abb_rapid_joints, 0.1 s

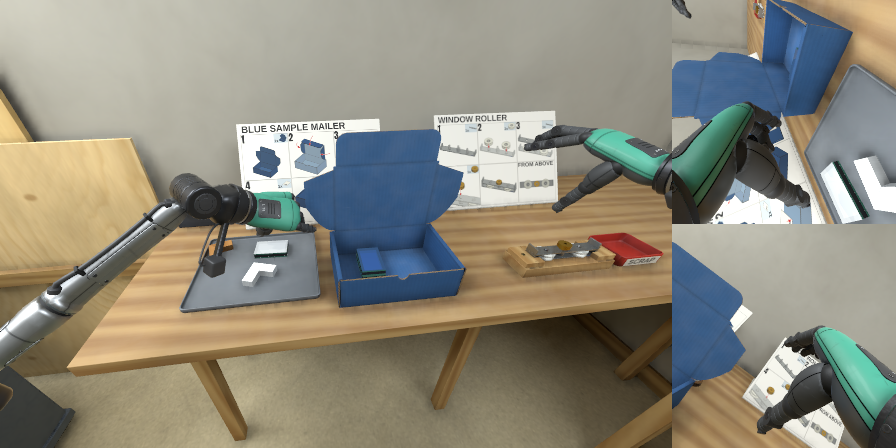R joints 37 58 -3 101 85 -41 -18, 623 -323 243, 64 31 -70, 63 31 72, 96, tips 15 -12 123, 21 106 124, 4 106 125, -13 107 122, -28 104 102. L joints 56 46 -38 105 64 -59 -54, 617 158 106, 67 11 -74, -18 98 -2, 68, tips 15 10 123, 15 -102 125, 6 -43 74, -10 -41 65, -21 -39 59. Torso joints 222. Base. Head 5 24. Camera 160 8 423, 84 8 -54, 9 -100 -1
T_ROB_R: MoveAbsJ [37.1,57.7,-2.7,101.0,84.6,-41.0,-17.9], vmax, fine, tool0;
T_ROB_R: g_MoveTo 96.0;
T_ROB_R: Set_thumb [15.0,-12.0,123.1];
T_ROB_R: Set_index [21.1,105.6,124.2];
T_ROB_R: Set_middle [3.9,106.3,125.3];
T_ROB_R: Set_ring [-12.5,106.7,121.6];
T_ROB_R: Set_little [-28.1,104.4,102.2];
T_ROB_L: MoveAbsJ [56.1,46.1,-37.7,104.8,63.6,-58.6,-53.9], vmax, fine, tool0;
T_ROB_L: g_MoveTo 67.8;
T_ROB_L: Set_thumb [14.7,10.1,123.3];
T_ROB_L: Set_index [14.6,-102.0,124.9];
T_ROB_L: Set_middle [6.2,-43.3,74.3];
T_ROB_L: Set_ring [-9.7,-40.9,65.3];
T_ROB_L: Set_little [-21.2,-38.6,59.1];
Set_torso [221.8];
Set_base [0.0,0.0,0.0];
Set_head [5.0,24.0];

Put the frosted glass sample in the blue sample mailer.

T_ROB_L: MoveAbsJ [55.4,47.4,-36.3,97.8,69.3,-56.3,-63.3], vmax, fine, tool0;
T_ROB_L: Set_thumb [14.4,10.6,123.3];
T_ROB_L: Set_index [14.6,-104.1,124.7];
T_ROB_L: Set_middle [6.3,-43.3,74.4];
T_ROB_L: Set_ring [-9.7,-39.9,66.1];
T_ROB_L: Set_little [-20.6,-38.8,58.8];
Set_head [4.9,24.1];
